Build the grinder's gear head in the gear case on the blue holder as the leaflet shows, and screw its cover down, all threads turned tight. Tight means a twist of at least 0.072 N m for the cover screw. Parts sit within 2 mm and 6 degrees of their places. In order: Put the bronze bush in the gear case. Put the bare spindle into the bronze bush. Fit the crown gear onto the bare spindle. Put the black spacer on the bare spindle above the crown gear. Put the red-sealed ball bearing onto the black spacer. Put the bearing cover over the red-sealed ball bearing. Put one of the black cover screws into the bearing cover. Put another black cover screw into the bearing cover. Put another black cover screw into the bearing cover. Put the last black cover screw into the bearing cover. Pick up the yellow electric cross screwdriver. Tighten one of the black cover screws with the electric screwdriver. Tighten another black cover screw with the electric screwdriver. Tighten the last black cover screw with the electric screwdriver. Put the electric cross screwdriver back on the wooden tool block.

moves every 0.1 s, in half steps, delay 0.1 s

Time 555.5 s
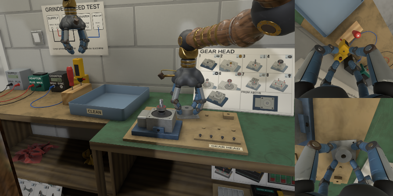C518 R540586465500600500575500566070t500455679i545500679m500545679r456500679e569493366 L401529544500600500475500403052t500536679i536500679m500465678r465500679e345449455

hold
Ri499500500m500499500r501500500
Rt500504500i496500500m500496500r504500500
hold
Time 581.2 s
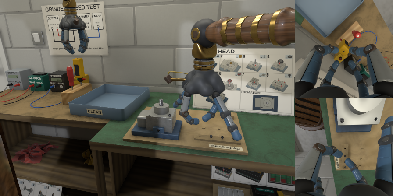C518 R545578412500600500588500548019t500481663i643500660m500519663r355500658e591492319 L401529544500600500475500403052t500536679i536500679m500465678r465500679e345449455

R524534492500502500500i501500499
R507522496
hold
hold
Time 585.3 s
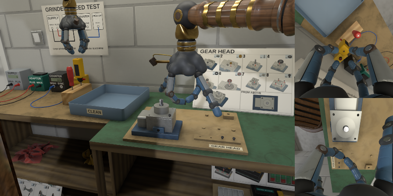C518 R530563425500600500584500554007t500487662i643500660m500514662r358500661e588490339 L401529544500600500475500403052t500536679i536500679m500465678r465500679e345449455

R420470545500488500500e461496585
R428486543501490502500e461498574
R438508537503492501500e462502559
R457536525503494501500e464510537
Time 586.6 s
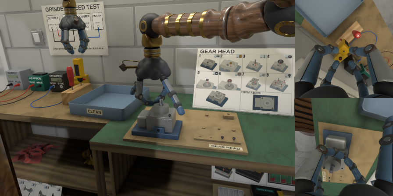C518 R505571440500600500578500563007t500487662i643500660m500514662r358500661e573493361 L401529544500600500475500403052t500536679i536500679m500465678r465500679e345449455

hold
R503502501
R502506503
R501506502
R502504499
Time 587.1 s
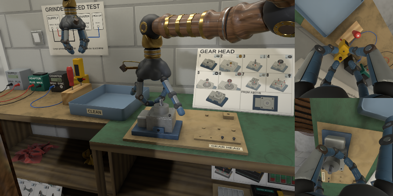C518 R505572441500600500578500563007t500487662i643500660m500514662r358500661e573493361 L401529544500600500475500403052t500536679i536500679m500465678r465500679e345449455

R502502496
R502502496
R501502497
R501502497
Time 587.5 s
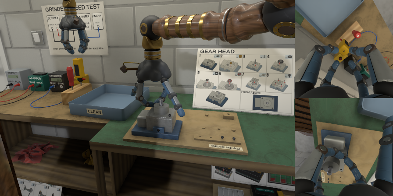C518 R505573441500600500578500563007t500487662i643500660m500514662r358500661e573494361 L401529544500600500475500403052t500536679i536500679m500465678r465500679e345449455

R501504497
R501504497
R501504497
R501504497
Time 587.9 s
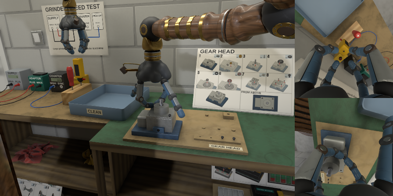C518 R505574441500600500578500563007t500487662i643500660m500514662r358500661e572494361 L401529544500600500475500403052t500536679i536500679m500465678r465500679e345449455

hold
R501502497
hold
hold
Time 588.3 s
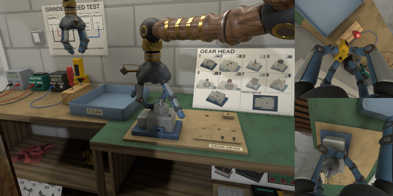C518 R505574441500600500578500563007t500487662i643500660m500514662r358500661e572494361 L401529544500600500475500403052t500536679i536500679m500465678r465500679e345449455

hold
R501498494
hold
hold
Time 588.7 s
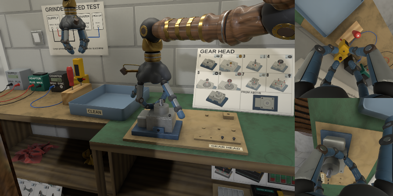C518 R505574441500600500578500563007t500487662i643500660m500514662r358500661e572495361 L401529544500600500475500403052t500536679i536500679m500465678r465500679e345449455

R500498496
hold
R500500496
hold
hold
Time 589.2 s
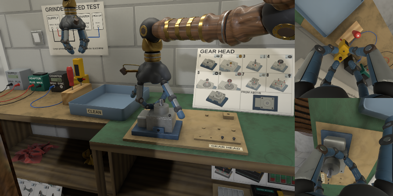C518 R505574441500600500578500563007t500487662i643500660m500514662r358500661e572495361 L401529544500600500475500403052t500536679i536500679m500465678r465500679e345449455

Rt500499500i501500499m500501500r499500499
Rt500498500i502500498m500502500r497500497
Rt500497501i503500497m500503501r496500496
hold
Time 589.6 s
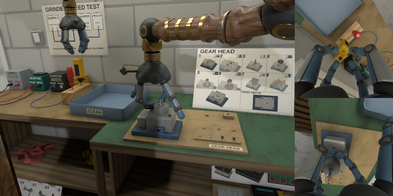C518 R505574440500600500578500563008t500486662i643500660m500514662r358500661e572495361 L401529544500600500475500403052t500536679i536500679m500465678r465500679e345449455

Rt500498501i504500496
hold
Rt500498501i504500496
Ri503500497m499501501
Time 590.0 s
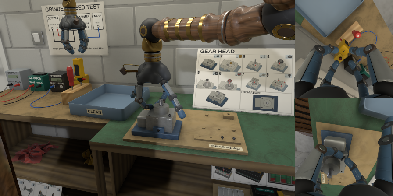C518 R505574440500600500578500563012t500484663i642500661m500516663r354500657e572495361 L401529544500600500475500403052t500536679i536500679m500465678r465500679e345449455

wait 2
Rt500494501i503500497m500506501
R501498497
Rt500494500m500507500
Rt500497500i503500497m500504500
R501498494t500499500m500500499
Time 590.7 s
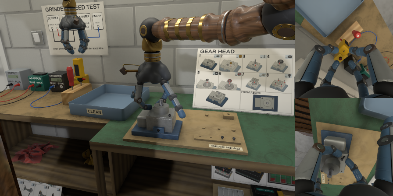C518 R505574440500600500578500563023t500478663i641500662m500521663r354500657e572495361 L401529544500600500475500403052t500536679i536500679m500465678r465500679e345449455

R503498493500502500500t500502499i505500496m500496498r501500501
R503498493500506500500t500503499i502500498m500495498r504500504
R503500493500506500500i500500499r505500505
R503500493500506500500t500501500i505500496m500500501r499500499
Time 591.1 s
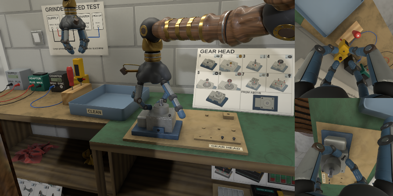C518 R505574440500600500579500561021t500479662i641500662m500520662r355500658e572495360 L401529544500600500475500403052t500536679i536500679m500465678r465500679e345449455

R505498492500506500500t500500501i503500497m500502502
R506498494500506500500
R504498495500506500500i505500496
R503498493500506500500i504500497
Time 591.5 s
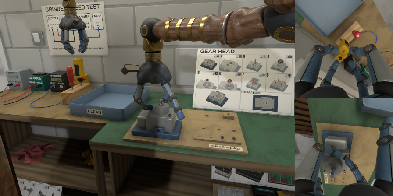C518 R506574439500600500582500557021t500480663i638500664m500520663r355500658e572496359 L401529544500600500475500403052t500536679i536500679m500465678r465500679e345449455

R503498493500506500500e501496502
R503500493500506500500i505500496
R503500493500504500500i504500496
R503500493500504500500
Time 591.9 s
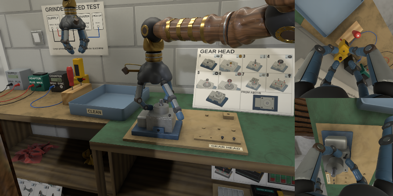C518 R506574438500600500585500553021t500480663i643500661m500520663r354500657e573496358 L401529544500600500475500403052t500536679i536500679m500465678r465500679e345449455

R504502495500504500500i503500497
Ri503500497
hold
Rt500503500m500497500
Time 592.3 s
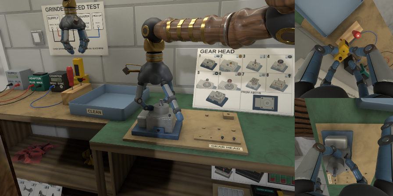C518 R507574438500600500586500551021t500480663i642500661m500520663r354500657e572497357 L401529544500600500475500403052t500536679i536500679m500465678r465500679e345449455

Rt500505500i504500496m500495500
hold
Rt500505500m500495500
Rt500504500m500496500
Rt500504500m500496500
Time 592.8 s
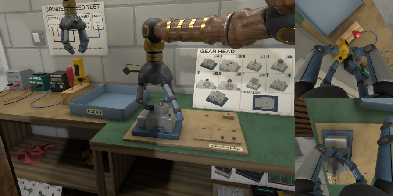C518 R507574438500600500586500551010t500485662i641500662m500515662r354500657e572497357 L401529544500600500475500403052t500536679i536500679m500465678r465500679e345449455

Rt500504501m500496501
Rt500500499m500499500r500500501
Rt500500499i502500498m500498498r504500504
Rt500500498i499500500r506500506
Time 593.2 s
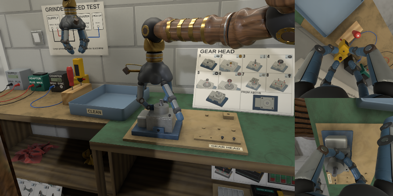C518 R507574438500600500586500551004t500489663i641500662m500512663r354500657e573497357 L401529544500600500475500403052t500536679i536500679m500465678r465500679e345449455

Rt500503499i499500501m500497498r508500506
Rm500497499r505500504
Ri502500499
hold
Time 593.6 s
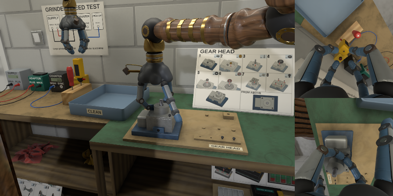C518 R507575438500600500586500551001t500490662i638500665m500510661r364500666e572497357 L401529544500600500475500403052t500536679i536500679m500465678r465500679e345449455

hold
Ri499500501
Ri498500502
Rt500503502i508500493m500497502r489500490
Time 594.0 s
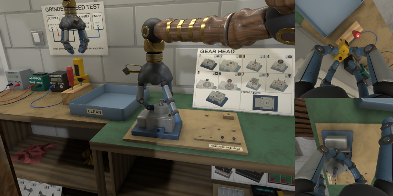C518 R507575438500600500586500551000t500491661i638500664m500509661r365500667e572497357 L401529544500600500475500403052t500536679i536500679m500465678r465500679e345449455

Ri508500493
Rt500499501m500501501
Rt500502498i500500499m500496497r494500495
Rt500503498i495500504m500496497r498500498
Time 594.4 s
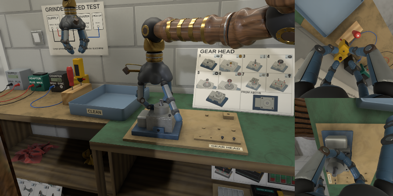C518 R507574438500600500586500551000t500492663i645500659m500508663r360500663e573497357 L401529544500600500475500403052t500536679i536500679m500465678r465500679e345449455

Ri492500506r501500500
Rt500504498m500494497
R502492496t500508494i493500505m500488491r500499500
R502486496t500509493i495500504m500486489r498500498
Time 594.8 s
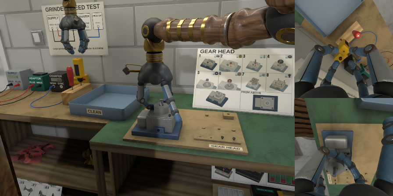C518 R507574438500600500586500551000t500493663i638500664m500508663r364500666e572497357 L401529544500600500475500403052t500536679i536500679m500465678r465500679e345449455

R501486497500504500500t500504496i500500501m500492493
R499490498500508500500t500495499i507500495m500503498r495500496
R497494499500514500500t500490500i511500491m500509500r486500488
R497498499502520499500t500491501i506500495m500510501
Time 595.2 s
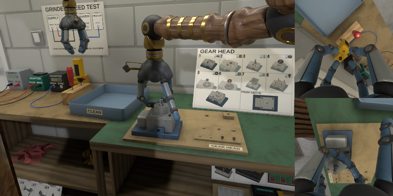C518 R507572438500600500587500549000t500492662i638500664m500508662r367500668e573497357 L401529544500600500475500403052t500536679i536500679m500465678r465500679e345449455

R496498500502524499500
R496498500500528500500i505500496r494500495e487512501
R496498500500530500500r497500497
R496498500500530500500r495500496
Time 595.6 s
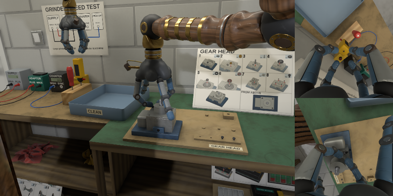C518 R506572438500600500595500532014t500483663i644500660m500517662r357500661e570500356 L401529544500600500475500403052t500536679i536500679m500465678r465500679e345449455

R496498500501530502500r497500497
R496498500500528500500r496500496e486510500
R497498499502522499500
R498498501502514499500
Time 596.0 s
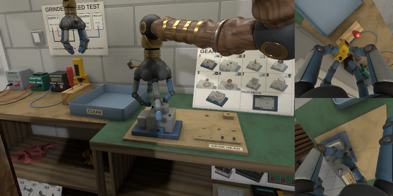C518 R504572439500600499600500509015t500483663i644500659m500517663r357500660e566503355 L401529544500600500475500403052t500536679i536500679m500465678r465500679e345449455

R499500498500508500500r495500496
hold
Rr497500497
R502498496
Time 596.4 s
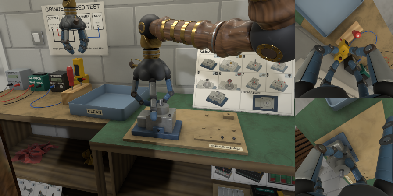C518 R504572439500600500600500502015t500483663i644500659m500517663r354500658e565504355 L401529544500600500475500403052t500536679i536500679m500465678r465500679e345449455

hold
hold
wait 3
R502502499500502500500
R500506500
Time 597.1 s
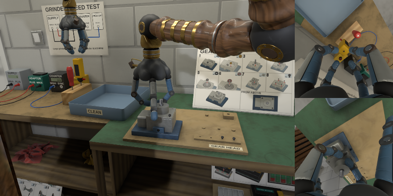C518 R504572439500600500600500502015t500483663i644500659m500517663r354500657e565504354 L401529544500600500475500403052t500536679i536500679m500465678r465500679e345449455

R500508500500504500500
R502506499
R501506497
R501506497
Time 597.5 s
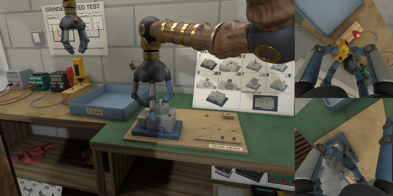C518 R504573440500600499600500500015t500483663i644500659m500517663r354500657e564505355 L401529544500600500475500403052t500536679i536500679m500465678r465500679e345449455

R501504497
hold
hold
Rt500505500m500495500
hold
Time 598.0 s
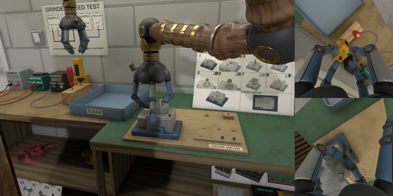C518 R504574440500600500600500500015t500483663i644500659m500517663r354500657e564505354 L401529544500600500475500403052t500536679i536500679m500465678r465500679e345449455

Rt500505500
Rt500500499m500495500
Rm500495500
Rt500502499i501500499m500499499r502500502
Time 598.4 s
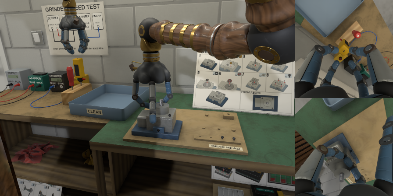C518 R504574440500600500600500500005t500487663i644500659m500512663r354500657e564505354 L401529544500600500475500403052t500536679i536500679m500465678r465500679e345449455

Rt500503499i499500501r505500504
Rt500504499i498500501m500500499r507500506
Ri498500501m500499499r506500505
Rt500501500i499500501r505500504
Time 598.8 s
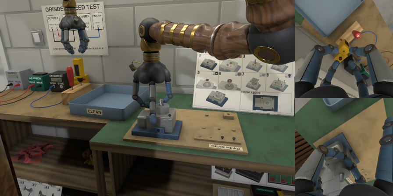C518 R504574440500600500600500500004t500489662i642500661m500512663r359500662e564505354 L401529544500600500475500403052t500536679i536500679m500465678r465500679e345449455

Ri496500503
hold
Ri497500502
R502496496i498500501
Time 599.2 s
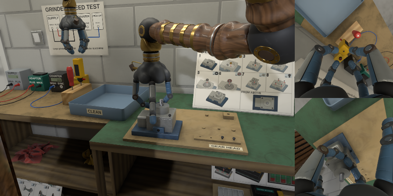C518 R504574440500600500600500500004t500489663i638500664m500512663r363500664e564505354 L401529544500600500475500403052t500536679i536500679m500465678r465500679e345449455

R502488496
R501484497
R501486497500498500500t500501499
R502490499r501500501
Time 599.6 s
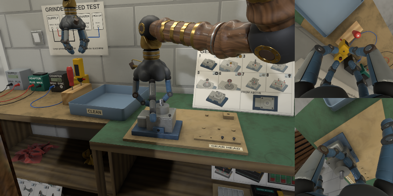C518 R504572440500600500600500500002t500489663i636500665m500511662r363500664e564505354 L401529544500600500475500403052t500536679i536500679m500465678r465500679e345449455

R502494499497496499500t500504500i510500492m500496501r491500493
R502498496494494499500t500504501
R502498496493490500500t500504501m500496501r493500494e503482527
R501498497490486499500t500501499i502500499m500497498r499500499
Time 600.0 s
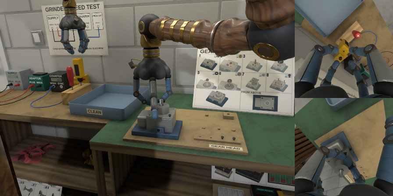C518 R504571440501600497600499504000t500492663i644500659m500509664r355500659e564504356 L401529544500600500475500403052t500536679i536500679m500465678r465500679e345449455

R503498498486482497500t500502498i496500503m500496497r502500502
R503498498489486497500i494500505r502500502
Ri494500505r502500501
Ri496500503r502500501
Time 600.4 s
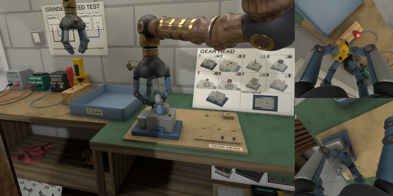C518 R505571440503599489599498515000t500492663i641500661m500508663r357500661e564500362 L401529544500600500475500403052t500536679i536500679m500465678r465500679e345449455

Rm500497498
R502500496506502501500t500499499i501500500m500500498r498500499
R502500496508502502500t500494499i505500496m500505499r496500497
R501500494511504503500t500491500i507500494m500508500r495500496
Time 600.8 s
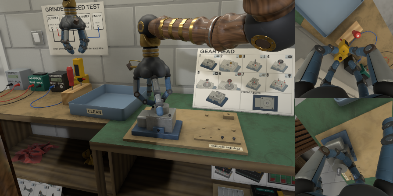C518 R505571440502600491599499514000t500492663i640500663m500509663r358500661e565500362 L401529544500600500475500403052t500536679i536500679m500465678r465500679e345449455

R501502494511504503500m500508501
R501502497509504504500r498500498
R502500496508504502500
Rm500501500
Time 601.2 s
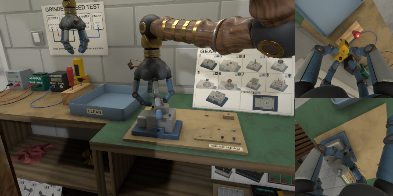C518 R505572440500600498599500511014t500483663i645500658m500517663r354500658e566503356 L401529544500600500475500403052t500536679i536500679m500465678r465500679e345449455

R501500497503500501500
hold
R501498497
hold
hold
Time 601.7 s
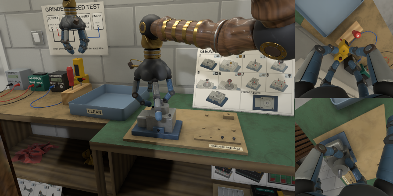C518 R505572440500600500599500511014t500483663i646500658m500517663r354500657e566503354 L401529544500600500475500403052t500536679i536500679m500465678r465500679e345449455

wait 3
R501500497500502500500
R499502498500504500500
R499502498500506500500
R499502498500506500500
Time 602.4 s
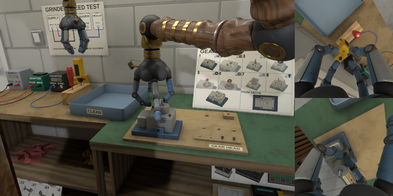C518 R504572440500600500600500509014t500483663i646500658m500517663r354500657e566504354 L401529544500600500475500403052t500536679i536500679m500465678r465500679e345449455

R501502497500506500500
R501502497500506500500
R501506497
R501508497
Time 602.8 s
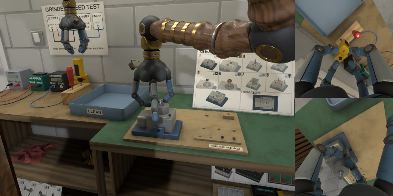C518 R504573440500600500600500504014t500483663i646500658m500517663r354500657e565505354 L401529544500600500475500403052t500536679i536500679m500465678r465500679e345449455

R501506497
hold
hold
Rt500503500m500497500
Rt500505500m500495500
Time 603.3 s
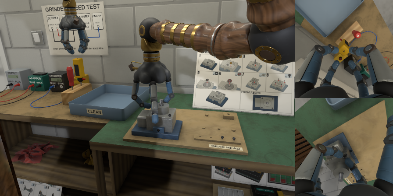C518 R504574440500600500600500504014t500483663i646500658m500517663r354500657e564505354 L401529544500600500475500403052t500536679i536500679m500465678r465500679e345449455

Rt500505500m500495500
Rt500505500m500494500
Rt500505500m500494500
Rt500501499m500498498r501500501
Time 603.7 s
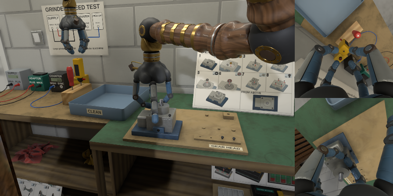C518 R504574440500600500600500504004t500489663i646500658m500512664r354500657e564505354 L401529544500600500475500403052t500536679i536500679m500465678r465500679e345449455

Ri497500503r503500503
Ri496500504r505500504
Ri495500504m500499499
Ri496500503r502500502
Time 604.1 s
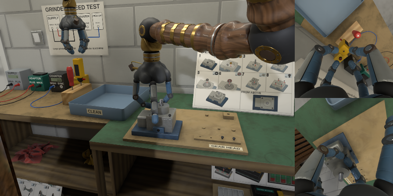C518 R504574440500600500600500504004t500488663i643500660m500512663r358500661e564505354 L401529544500600500475500403052t500536679i536500679m500465678r465500679e345449455

Ri497500502r502500501
hold
hold
R502498496500494500500
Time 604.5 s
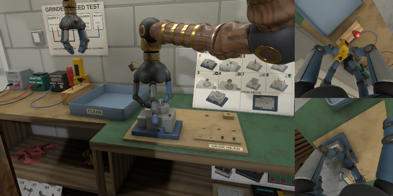C518 R504574440500600500600500504004t500488663i639500663m500512663r361500663e564505354 L401529544500600500475500403052t500536679i536500679m500465678r465500679e345449455

R504498495500488500500e510488508
R506498494500480500500
R507498496500474500500
R506500494501470502500r500500501
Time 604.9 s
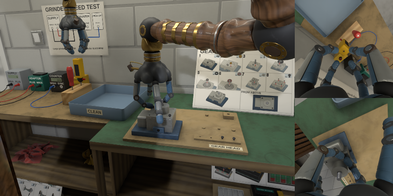C518 R505574439500600500599500516004t500489663i639500663m500512663r361500663e566503355 L401529544500600500475500403052t500536679i536500679m500465678r465500679e345448455

R506498494501470502500
R506498494500470500500e517478513
R506500494500470500500e517478515
R506500494500472500500r499500499e515480512
